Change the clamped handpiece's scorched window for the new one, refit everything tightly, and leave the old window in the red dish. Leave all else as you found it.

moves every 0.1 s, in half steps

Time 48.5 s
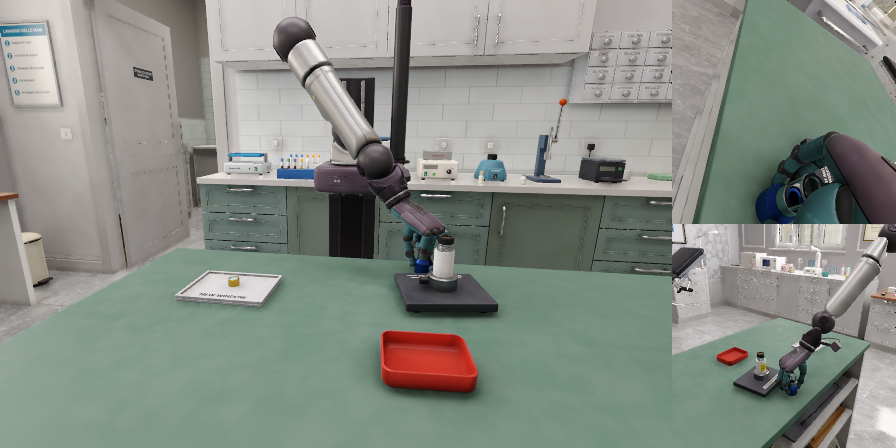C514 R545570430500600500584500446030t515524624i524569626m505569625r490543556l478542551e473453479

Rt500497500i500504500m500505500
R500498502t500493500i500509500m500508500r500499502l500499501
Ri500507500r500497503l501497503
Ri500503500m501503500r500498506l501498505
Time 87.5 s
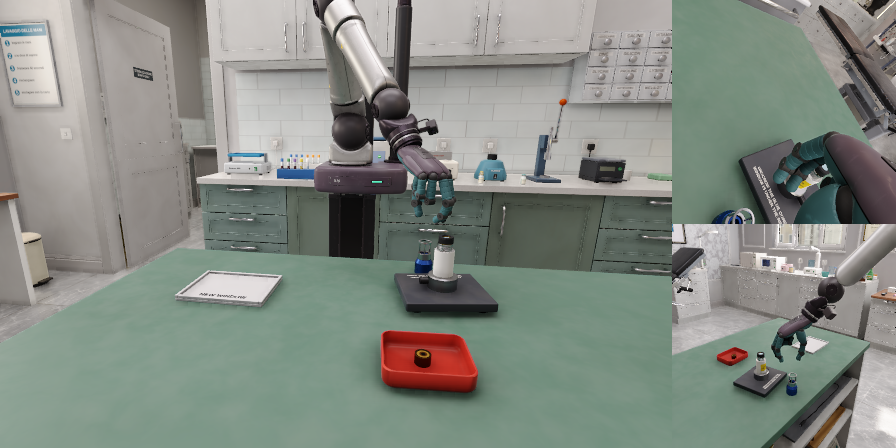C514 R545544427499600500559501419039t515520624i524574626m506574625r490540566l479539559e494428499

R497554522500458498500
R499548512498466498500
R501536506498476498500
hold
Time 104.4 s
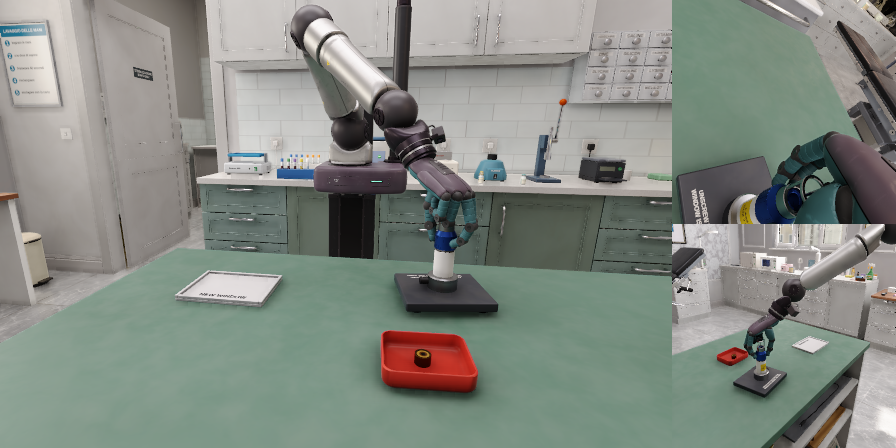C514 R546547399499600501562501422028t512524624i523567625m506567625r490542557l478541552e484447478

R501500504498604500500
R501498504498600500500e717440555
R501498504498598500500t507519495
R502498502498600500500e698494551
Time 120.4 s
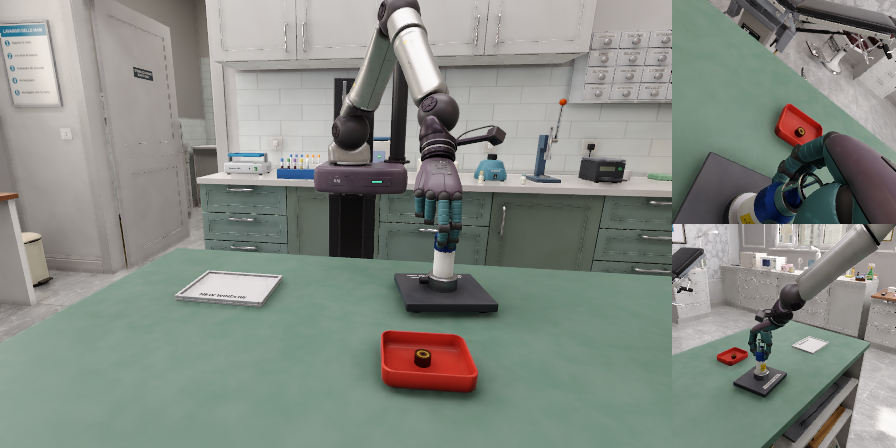C514 R545547400501600501475502403028t516525624i524568625m506567625r490543555l478542551e535436491

R504496499497624503500
R504496499499626504500
R504496499499626504500
R504496499500626502500
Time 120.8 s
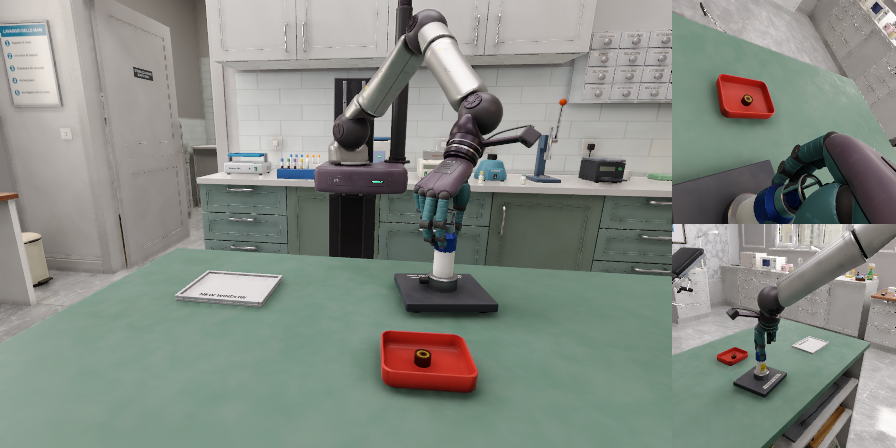C514 R546547400501600500421501439028t515524624i523567625m506567625r490543555l478542551e552444492

R504498501500626502500
R504498501500626502500
R504498501502626502500t504521494i499494498
R504498501502618502500
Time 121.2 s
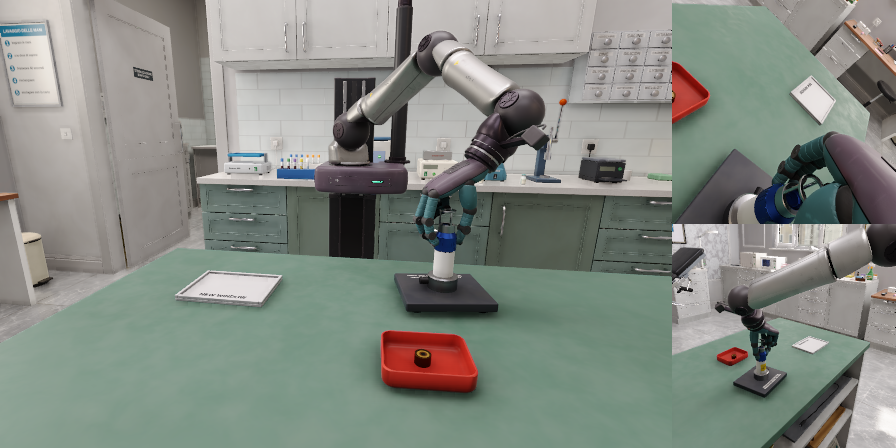C514 R546547400500600499400500501028t514524624i523568625m506567625r490543555l478542551e558458484

R504498501502586500500
hold
hold
hold
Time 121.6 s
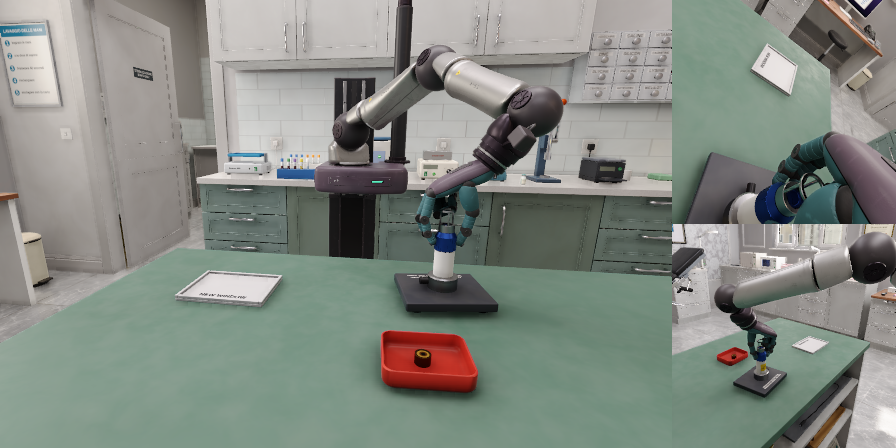C514 R546547400500600500405500530028t514525624i523568625m506568625r490543555l478542551e556467477

hold
hold
R500496500500498500500t503514497i499494499m499493498
R500496500500494500500t501504500i500498500m500498500
R500496500500490500500t500499500i500501500m500501500
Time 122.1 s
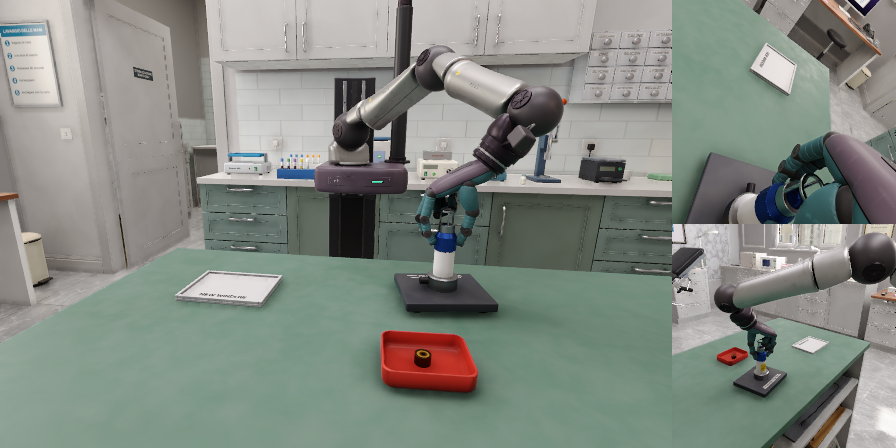C514 R546547400500600500405500530029t514524624i523569625m506568626r490543555l478542551e556467476

R500498500500480500500t500497500i500504500m501503500
R502498500500460500500t501495500i500506500m501506500
R502498502500436500500t501494499i500506500m500508499r500499502l500500503
R501498504500410500500t501496500i500503500r500498506l501498505
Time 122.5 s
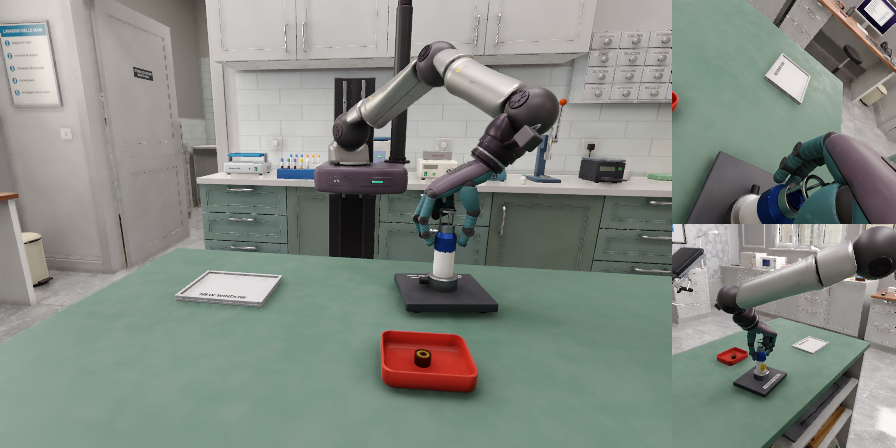C514 R546547399500600500401500514040t515519624i524575625m506574625r490543556l478542552e557464480

R499496504500392500500m500502500r500498504l501498506
R499498504500382502500i500501500r500498506l500499503
R501498504500376502500r500499505l500500502e469412557
R501498504500374502500l500500502
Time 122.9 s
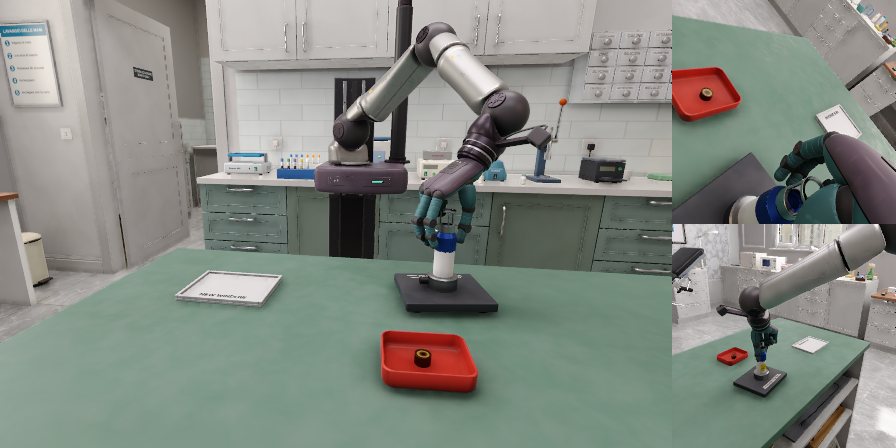C514 R546547399500600500409500458044t515517624i524576625m506577625r490540564l478540557e557451489

R501498504500374500500
R501498504500374500500r500500501
R503498505500374498500
R501498504498378498500l501499501
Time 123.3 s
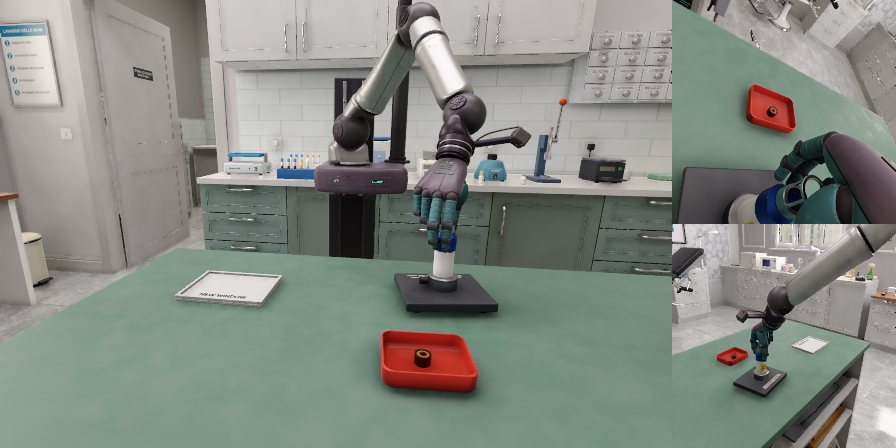C514 R546548400500600501455501411044t515517624i524576625m506576625r490540566l478540559e546439493

R502498502498384498500
R500496502498392498500e327478457
R500494500498398500500
R498492498497402497500e296520450
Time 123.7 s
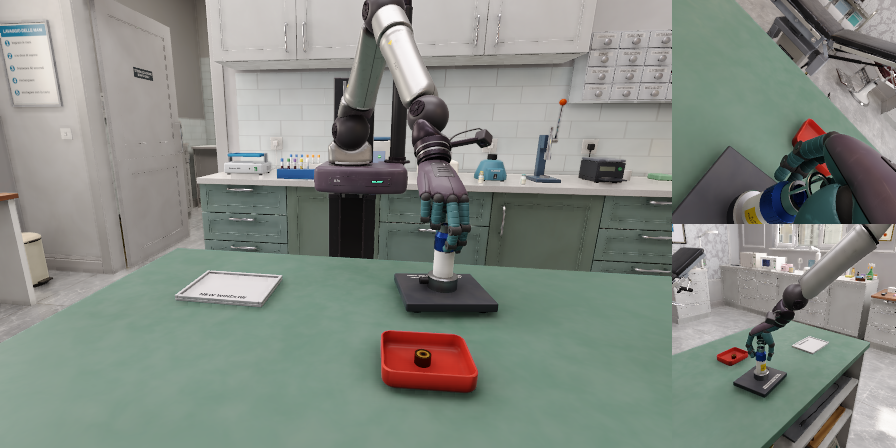C514 R546549400499600502513502401044t515517624i524576625m506576625r490540566l479539560e522435487

R497492497497402497500e282548447
R497490497499398496500e278578446
R497490495499390496500
R497486495499384494500
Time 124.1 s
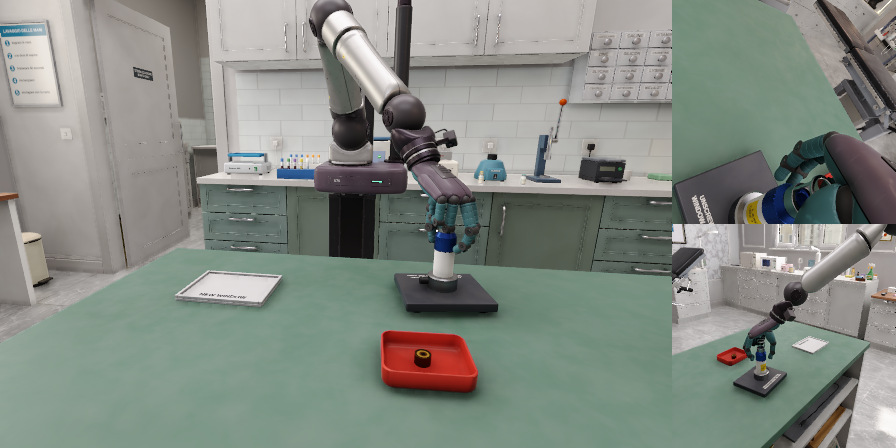C514 R547549400497600501562503421044t515517624i524576625m506576625r490540566l479539560e491443479

R495486495499380494500
R493488496499378494500
R490492498499376496500
R492496498501376496500
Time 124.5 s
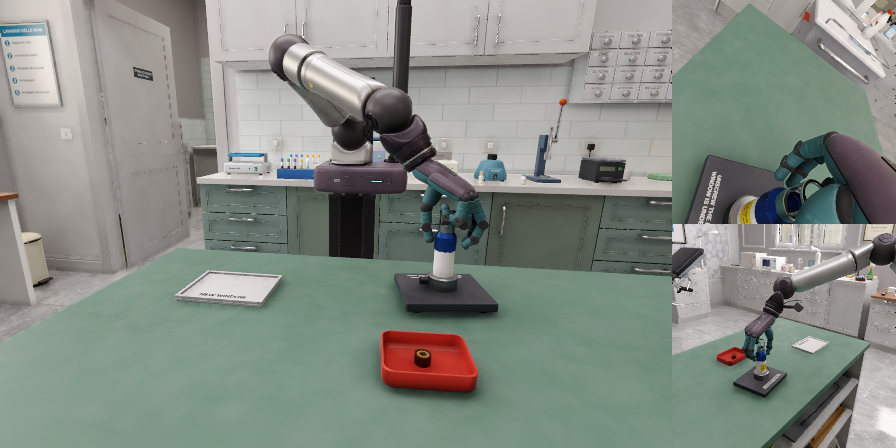C514 R547547400498600500596502474044t515517624i524576625m506576625r490540566l479539560e471466471

R494498501501400496500
R497500503503436497500
hold
R497498503
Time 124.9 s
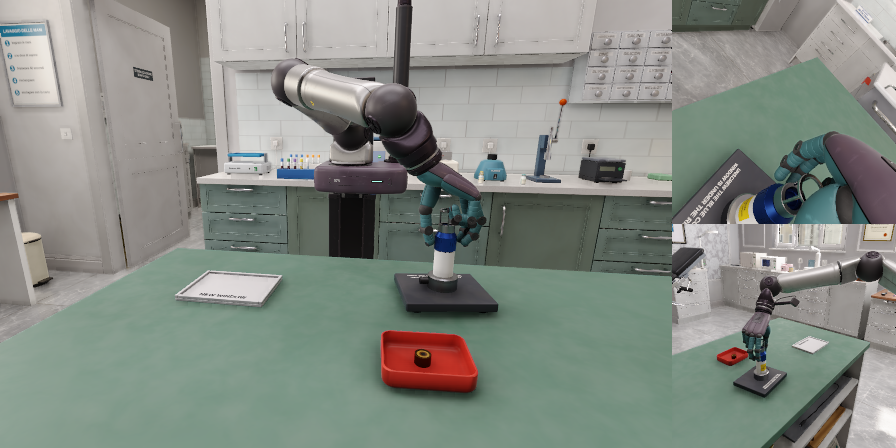C514 R546547400500600500599500517044t515517624i524576625m506576625r490540566l479539560e474477465

hold
hold
Rt500502500i500498500m500497500
Rt500508500i500492500m500492500
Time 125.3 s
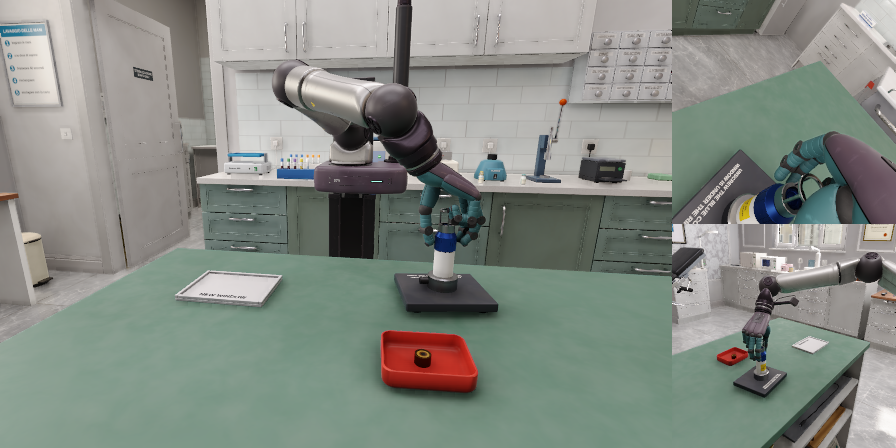C514 R546547399500600501598500518043t515517624i524576625m506576625r490540566l479539560e474478465

Rt501513498i500495499m500494498r500500499l500500499
Rt500504500i500496500m500495500r499500500l500501500
Rt500498500i500497500m500496500l500500501
Rr500500501l500500501
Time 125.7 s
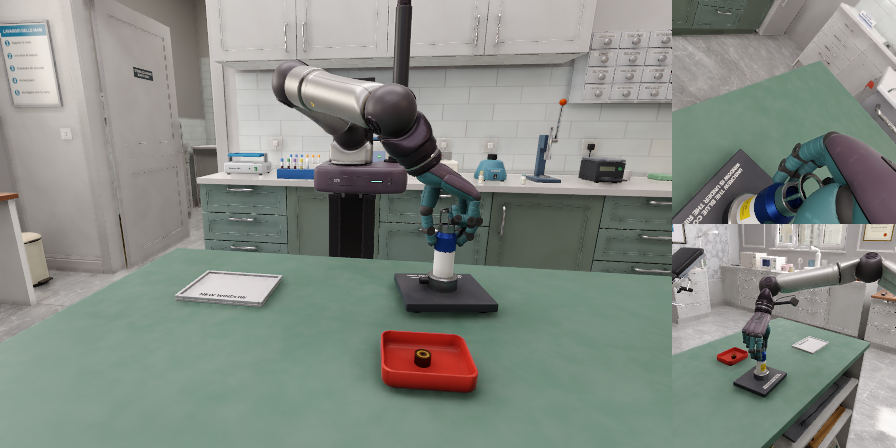C514 R546547399500600501598500518032t515522624i524570625m506569625r490540566l479539560e474478465

Ri500497500m500502500
Rt501513497i499496499m500495498r500500499l500500499
Rt502529492i499489497m499487495r500500497l501500497
Rt502530491i498487496m499486495
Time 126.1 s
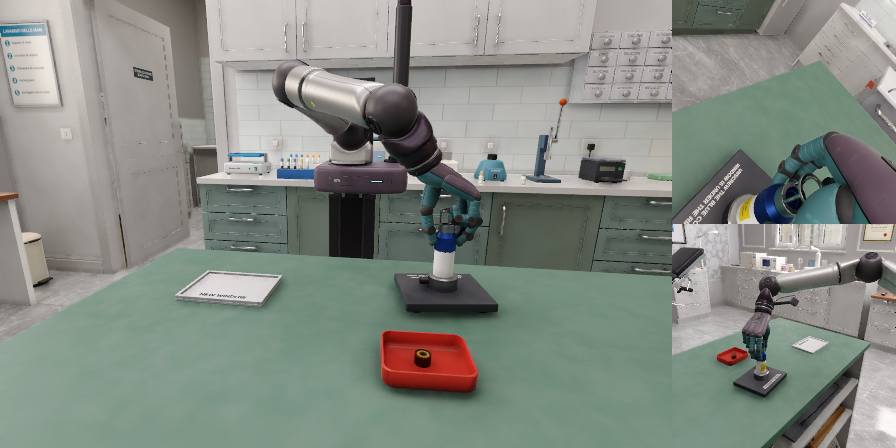C514 R546547399500600501598500518028t515524624i524568625m506567624r490540565l479539559e474478465

Ri498486496r500500497l501501497
R502498502498524500500m500487495r500500497
R502498502498558502500t502526492i499487497r500500497l500500498
R500498502500590502500m500488496r500500497l500500498
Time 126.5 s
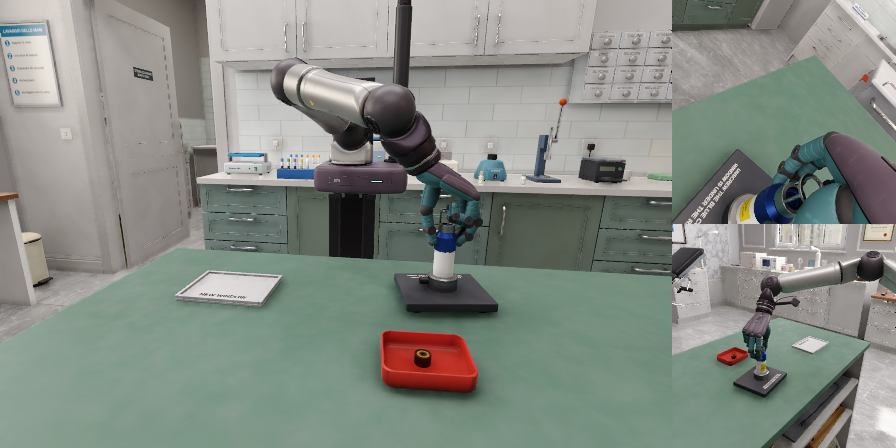C514 R546547399500600500600500508027t515524624i524567625m506566624r490540561l479540556e473475466

R500498502500608500500t502525492i498489497m500489496l500500498
R500500502500614498500t502523493i498491497m500490496r500501497l500501498
R500500502498616498500t502520494m500491497l500501498
R501500504498614500500t502522494r500501498l500501498
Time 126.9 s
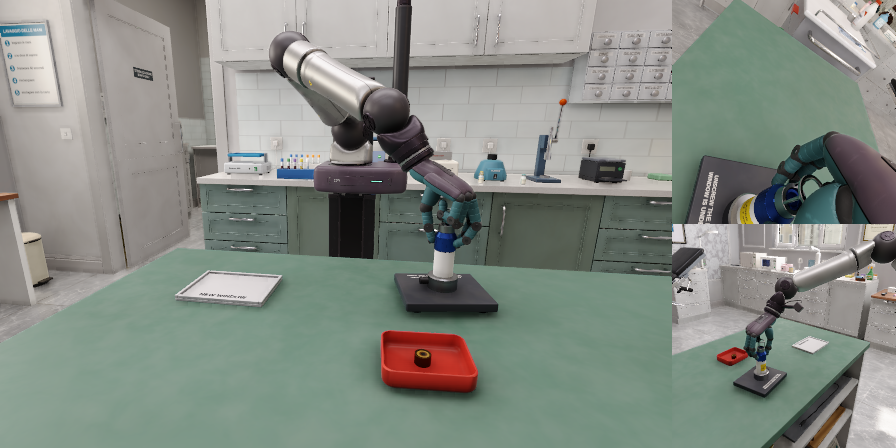C514 R546547399499600501588501453028t515524624i524567625m506566625r490541558l478541553e473459474

R501502504498612500500t502524493m500490496r500501499l500501498
R499500504498608500500t503526492i499490497m499489496
R499500504498604500500t505526492r499501499e707408553
R500500502498600500500t506526492m500488496r499501499
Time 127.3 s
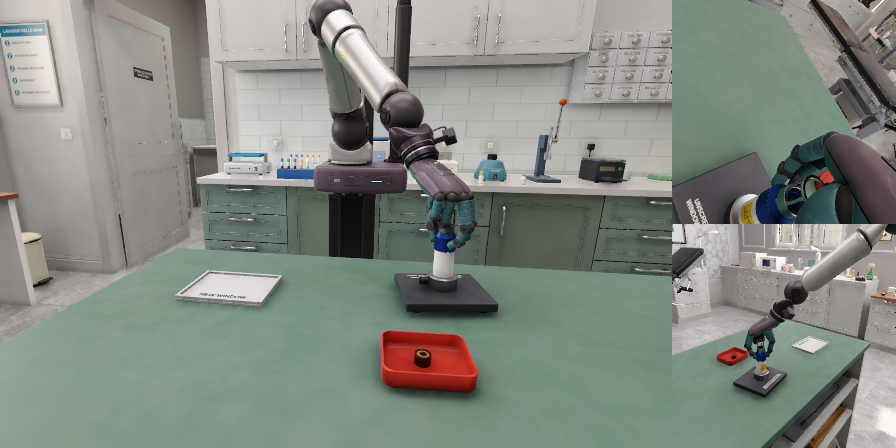C514 R546548400500600501548501412027t513524624i524567624m506567625r490542557l478542551e498439482

R500498502498598500500t506527491i498489497m500487495r500501499e709466553
R500498502498596500500i498488497r500501499
R500498502500602502500e688510549
R502498502500608502500
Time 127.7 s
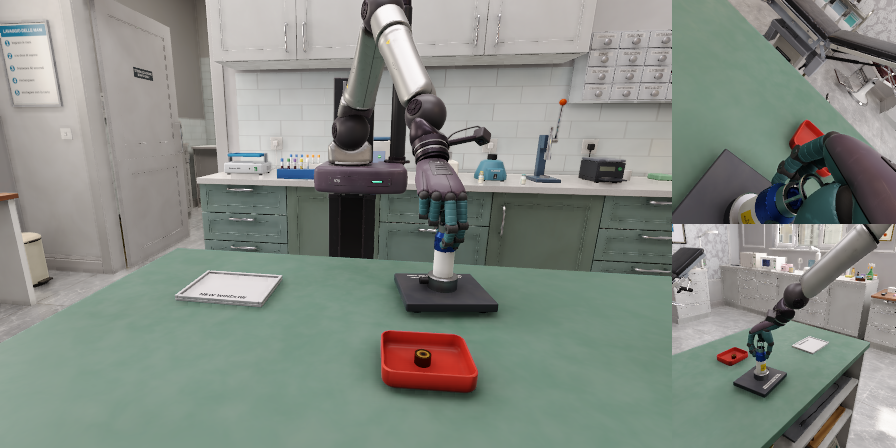C514 R546548400501600501499501400027t515525624i524567625m506567625r490543556l478542551e528435489

R502498500499614504500
R502498500497616503500
R502498500497618503500
R502498500499618504500t504526492m500488496e581570485
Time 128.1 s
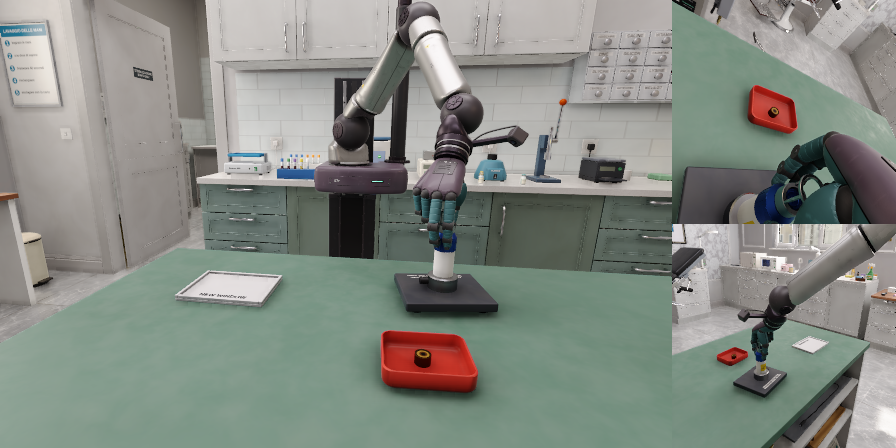C514 R546548400501600500442501418027t515524624i524567625m506566624r490543556l478542551e549441493

R502498500500618502500
R504498501502618502500t504525492i498489497m500489496
R503498503502618502500t504524493i498490497
R503498503502618500500t504523494i499491498m500490497
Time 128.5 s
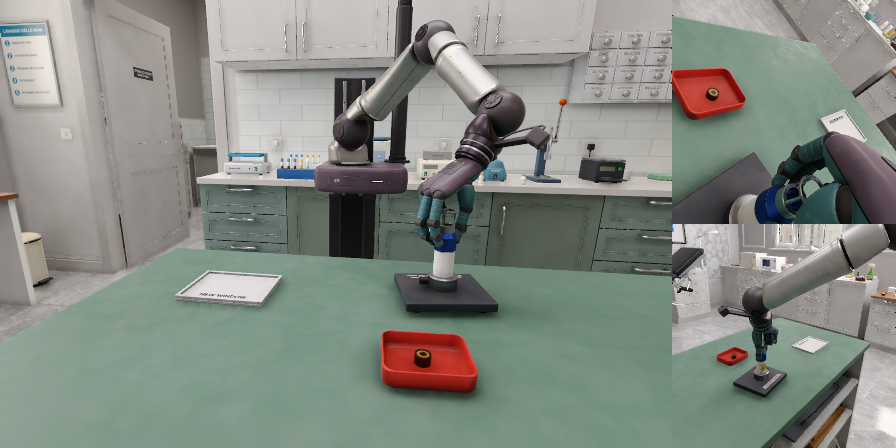C514 R546547399501600500408500460027t514524624i523567625m506566625r490543556l478542551e557453488

R503500503502610500500t504522494
R503500503502598500500t505521494m500490496
R503500503502574500500t506519495i498492498m500490496
R502500502502546500500t507518496
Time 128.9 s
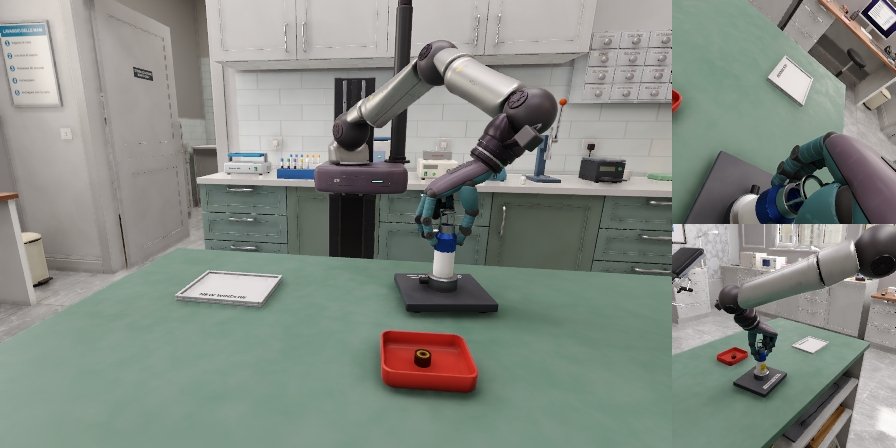C514 R546547399500600499402500521028t512525624i524567625m506568625r490543556l478542551e557465478

hold
Rt508519495
hold
hold
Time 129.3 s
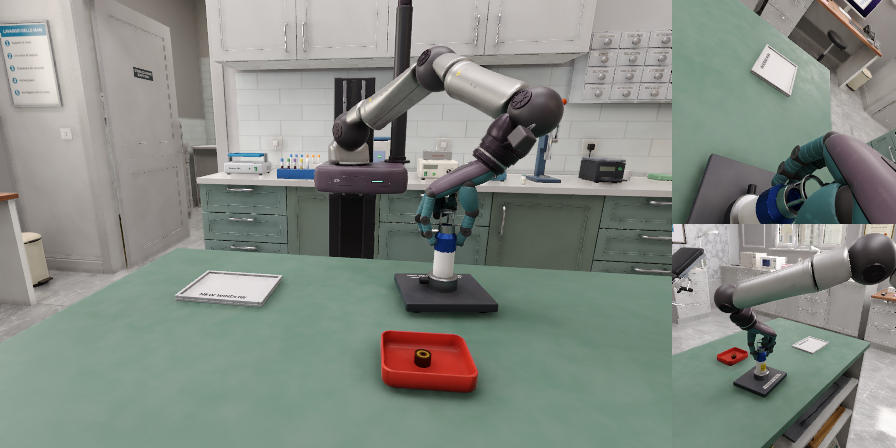C514 R546547399500600500405500530028t511524624i523567625m506568625r490543556l478542551e556468476

Rt510519495
R503498503500498500500t505509498i499496499m500495498
R503498503500496500500t500499500i500501500m500501500
R503500503500490500500t500498500i500502500m500502500
R503500505502482498500t500496500i500504500m500504500
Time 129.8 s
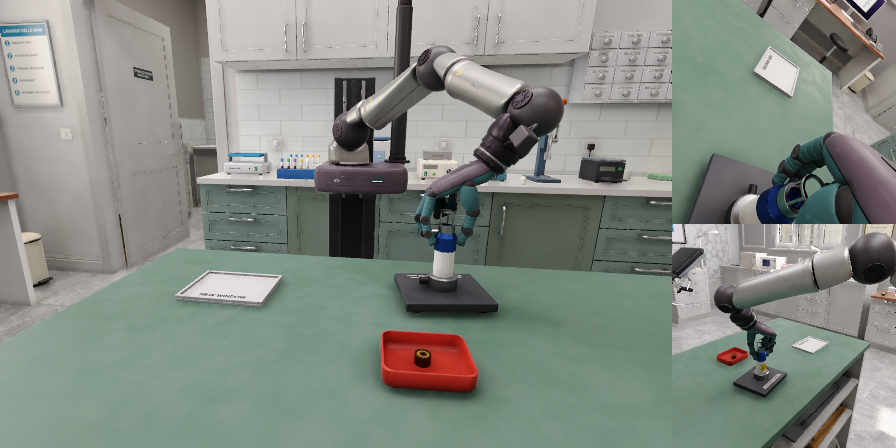C514 R546547399499600499404500528032t511523624i524570625m506570625r490543556l478542551e557467477

R501500504502462498500t501493500i500507500m500507500r500499502l500499502
R501498506500440500500t502495500i500508500m500507500r500499503l500499503
R499498504500428500500t503497500i500505500m500504500r500498507l501498506
R499496504500424500500i500501500m500501500l500499504
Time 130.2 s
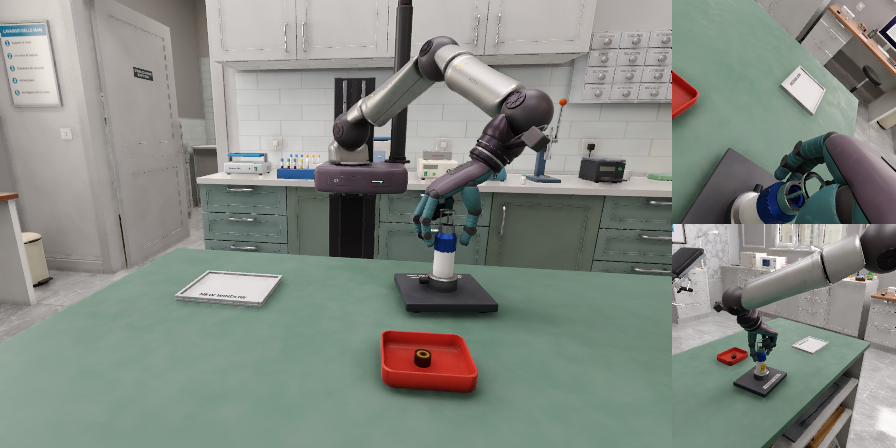C514 R546548399500600500400500499045t514517624i524577625m506577626r490541561l478540555e558461482

R497498503500426500500i500499500m500499500r500500503l500500503
R499498504500430500500r500500502l500500502
R499498504500448500500r500500502
Rr500500502
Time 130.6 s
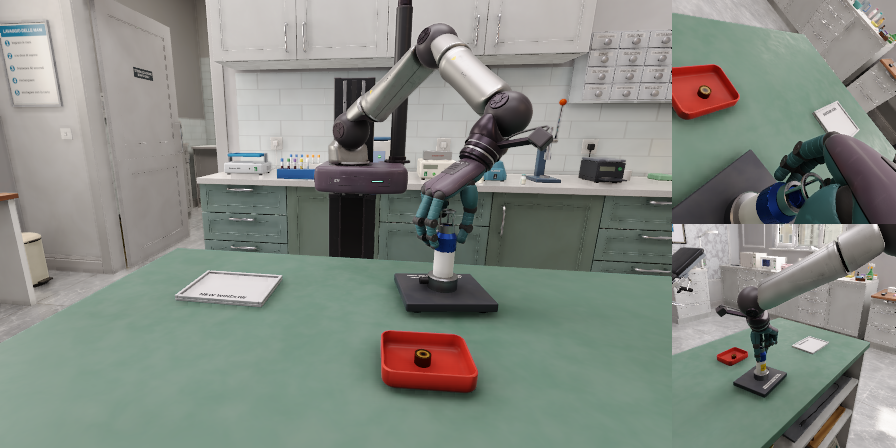C514 R546548400500600501406500465044t514517624i524577625m506577625r490540564l478540558e558453488

Rr500500502l501500501
hold
hold
Rl500499501
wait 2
R496498501
hold
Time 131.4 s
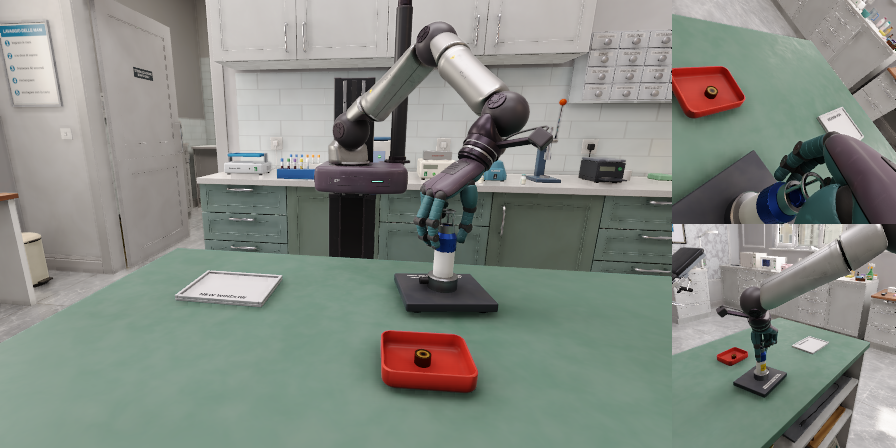C514 R546548400500600500407500462044t514517624i524577625m506577625r490540566l478539560e558452489

hold
Rt501511501i500489500m500489500
Rt501509499i500495499m500495498r500500499l501500499
Rt500503500i500497500m500496500r500500501l501500500
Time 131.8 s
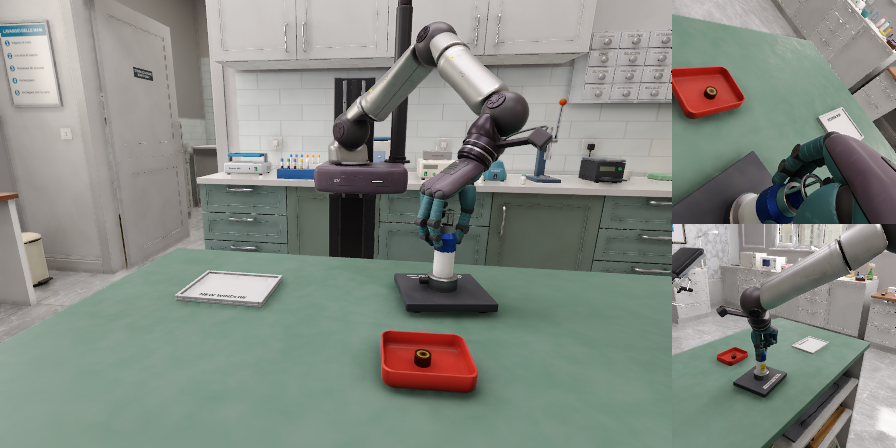C514 R546548400500600501407500462032t515524624i524570625m506571625r490540566l479539559e558452489

Rt500502500i500498500m500498500
Rt501518495i499490498m500490497r500500499l500501499
Rt503530490i498484496m499485494r500500497l500500497
R497498503498514500500l501500497
R497498503498538500500t503527491m500486495r500500497l501500497
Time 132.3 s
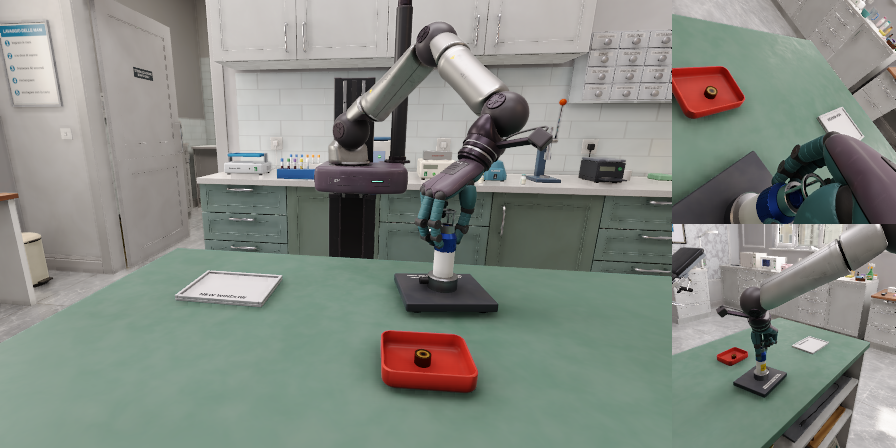C514 R546548400500600500407500463027t515526624i524568625m506569625r490540564l479539557e558452489

R497498503500564500500t503526491r500500497
R497498503500580500500t504528490i498485496m500485495r500500497l500500498
R497498503502586500500t507529490r500500497l500500498
R497498505502584500500
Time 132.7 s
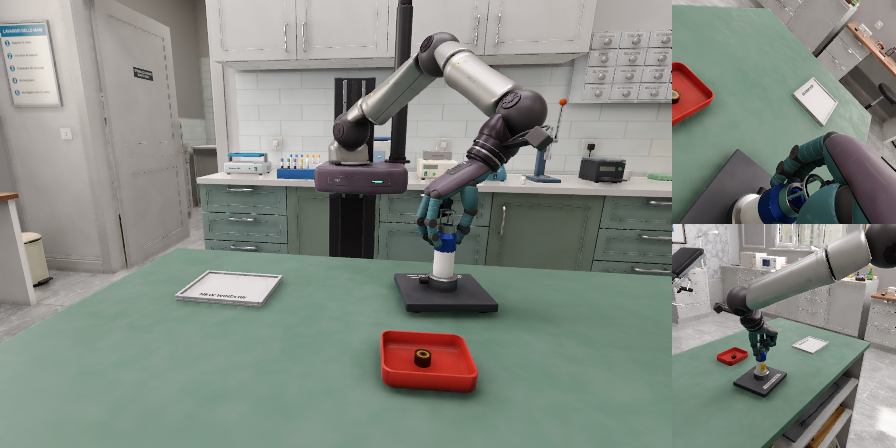C514 R546548399500600499400500497026t507527623i525566625m507570625r490540560l479539554e559460483

R498498508502570500500t514525492i497490497m498486495r500501497l500501498
R498498508500548500500t517520494i497492497m498488496
Rt518517496i497494498m499491497l500501498
Rt517513497m500493498r499501498l500501499
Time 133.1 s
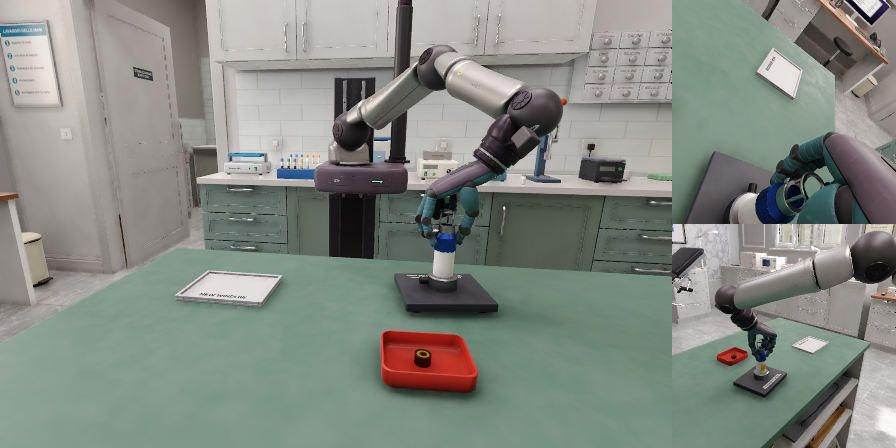C514 R546548400499600500404500526026t506527623i525568625m506569625r490541558l479540552e557467477

Rt516512498l500501499
Ri497492498r500501499l500501499
R499498504t511519495i497490498m499490497r500502499
Rt505510498i499495499m500495498r500501500
Rt499500500i501500500m501500500r500499500l500500501
Rt499498500i500502500m500502500
